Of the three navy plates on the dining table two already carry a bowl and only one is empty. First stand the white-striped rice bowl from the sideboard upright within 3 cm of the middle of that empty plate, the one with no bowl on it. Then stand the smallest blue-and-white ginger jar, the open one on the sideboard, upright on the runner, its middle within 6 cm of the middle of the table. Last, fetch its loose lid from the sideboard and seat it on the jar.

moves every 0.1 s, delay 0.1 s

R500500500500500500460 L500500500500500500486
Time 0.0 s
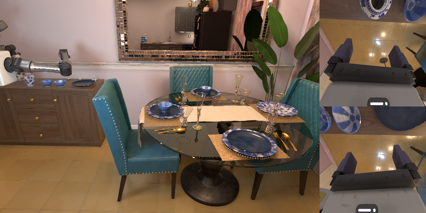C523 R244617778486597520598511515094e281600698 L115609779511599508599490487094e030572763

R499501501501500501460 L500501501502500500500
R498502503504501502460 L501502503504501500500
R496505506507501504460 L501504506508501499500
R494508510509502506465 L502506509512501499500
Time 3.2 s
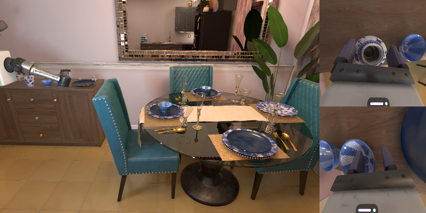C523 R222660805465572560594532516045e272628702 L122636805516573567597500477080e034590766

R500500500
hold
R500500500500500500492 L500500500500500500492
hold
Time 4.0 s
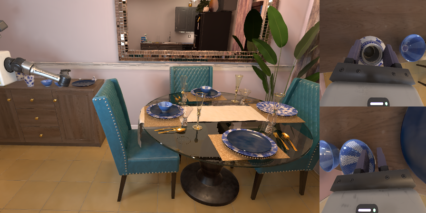C523 R223660805465572560594532516023e272628702 L122635805516573567597500476056e034589766

R500500500500500500494 L500503500500500500492
hold
R500500500500500500497
hold
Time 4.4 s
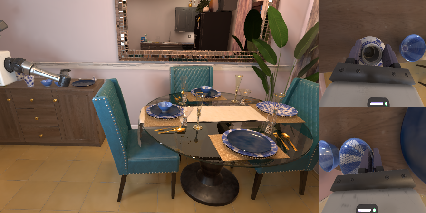C523 R223660805465572560593532516009e272628702 L122635805516572567597500477053e034589766

R500500500500500500497
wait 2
R500492500 L500496500
R500483499 L500489500
R500472500500501500500 L500477500
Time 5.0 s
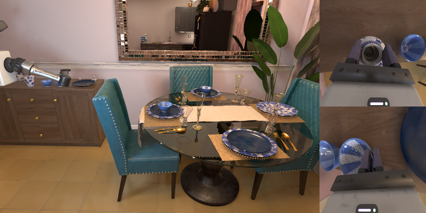C523 R223658805466572560594532516008e272628702 L122634805516573567597500477053e034589766

R501464501500501500497 L500469501e500478499
R503456502500502500500 L500460499500501500500
R506453503500504501500 L500457497500502500500
R509452504500507501500 L500456496500503500500
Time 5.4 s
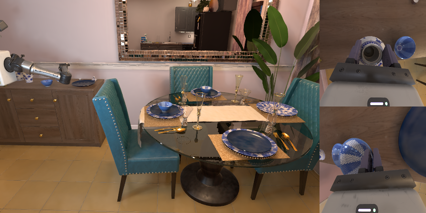C523 R224641805467572561594531513008e274622704 L122620804517573566597500476053e033581766

R512453505500509500500 L500456495501504500500
R517455507500511500500 L500457494501505500500
R519459508500513500500 L499459493500505499500
R519467508500514501500 L499465492500505499500
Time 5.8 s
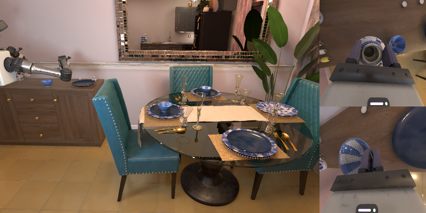C523 R229624807475572564595531502008e275616708 L122604802520573565595501470053e031570763

R516477507500512501500 L499471492501505500500
R512486505501509500500 L500479494501504500500
R508492503501506500500 L500487496500503500500
L500493498
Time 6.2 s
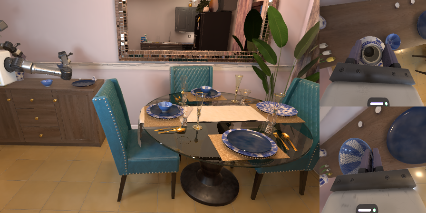C523 R236613810488572568593532484008e275613711 L122591799525573564593500463053e029564760

R501499501
hold
hold
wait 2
R500498500 L500497500
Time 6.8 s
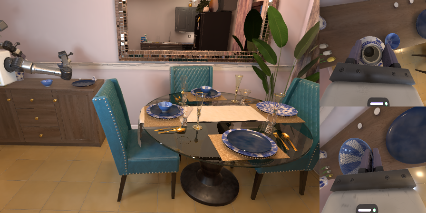C523 R237612810488572569593532483008e274613712 L122590798526573563593500462053e029563760

R500492500e501492500 L500492500e500491499
R500485500e501484500 L500485500e499483499
R501478501e500480500 L500478501e499478499
R500474501e499478502 L500473501e500476499
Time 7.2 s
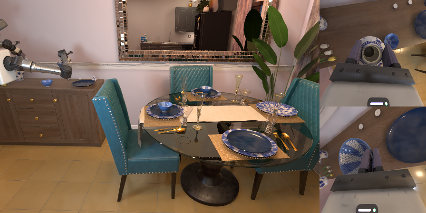C523 R237608810488572569593532483008e275609712 L122585798526573563593500462053e029560760

R500474500e500478502 L500473500e500476499
R500480500e500480500 L500479500e500480500
R500481500e500480500 L500480500e499481500
R500480500e500480500 L500479500e499480500
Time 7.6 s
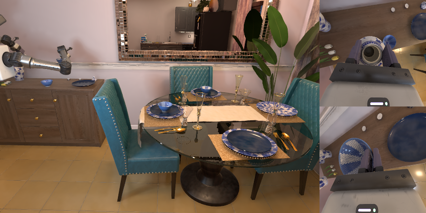C523 R237598810488572568593532483008e275600712 L122575798526573563593500462053e029550760

R500478500e500480500 L499478500e499479499
R500480500e500480500 L499480500e499480500
R500480501e500479500 L500479500e500479500
R500480501e500479500 L500479500e500479500
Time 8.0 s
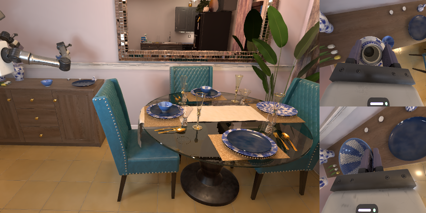C523 R237590810488572569593532483008e275592712 L121567798526573563593500462053e029541760

R500482500e500480499 L500482500e500481500
R500490500e500486498 L500490500e499487501
hold
hold
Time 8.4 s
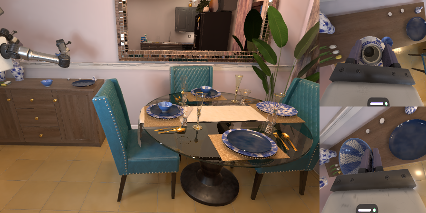C523 R237583810488572569593532483008e275584711 L121561798526573564593500463053e029534760

R500499500 L500498500
hold
hold
B500499499
B500496497
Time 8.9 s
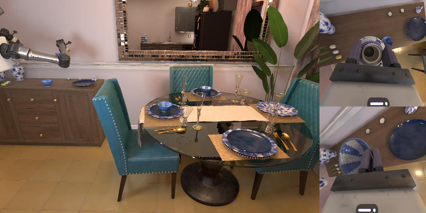C523 R237583810488572569593532483008e275583711 L121561798526573563593500462053e029534760

B500491493
B500485489
B500479485
B500474481
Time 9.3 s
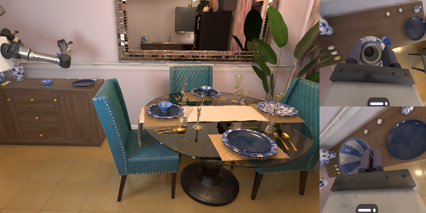C523 R243583808490572569593532481008e279583709 L127561799527573563592500461053e034534762

B501469477
B502464474
B503459471
B504454468
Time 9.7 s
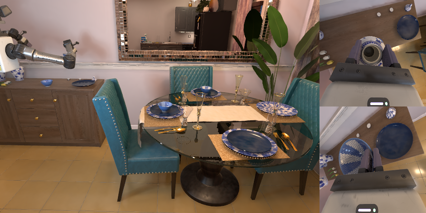C523 R265583800494572569591532475008e294583699 L149561799531573561589500455053e054534768

B505450464
B507446462
B509443460
B512439457
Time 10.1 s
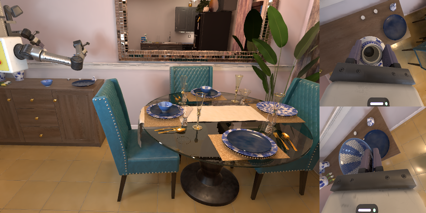C523 R295583789501572570589532467008e318583682 L180561797536573558585500447053e086533777

B514437455
B517435454
B520433453
B523432452
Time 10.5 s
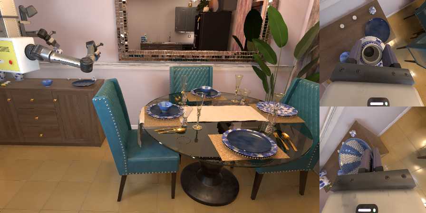C523 R337583770510572569584532455008e347583662 L224561794544573553577500436053e130533787

B526432451
B528432451
B531434451
B533436451
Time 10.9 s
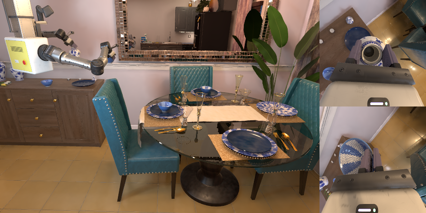C523 R388583744521572566575532442008e376583639 L280561787552573545565500424053e180533795

B535438452
B537441453
B537444454
B537447456
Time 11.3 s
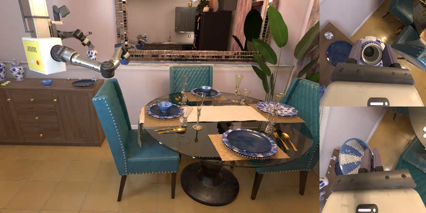C523 R429583720531572563566532432008e402583618 L329561778558573536553500415053e231533801

B537451458
B537456460
B536460462
B533464465
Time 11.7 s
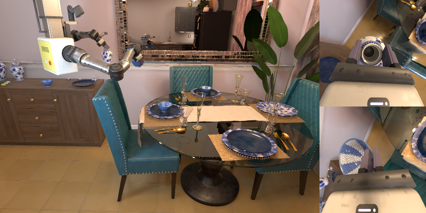C523 R461583697539572558556532424008e421583599 L370561767562573529542500409053e275533803

B531468468
B529472471
B526476474
B523481478
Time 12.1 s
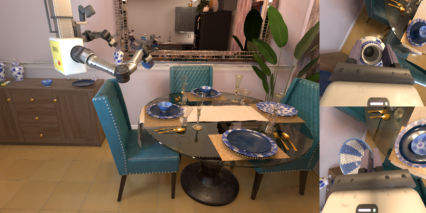C523 R483583679544572554548532418008e434583586 L399561758565573522532500405053e309533803

B519484482
B515487486
B511491489
B507495493
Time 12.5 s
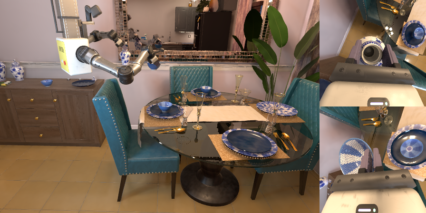C523 R494583670547572552544532416008e440583579 L414560753566573519527500404053e328533803

B503498497
B502498498
B505496495
B510493491
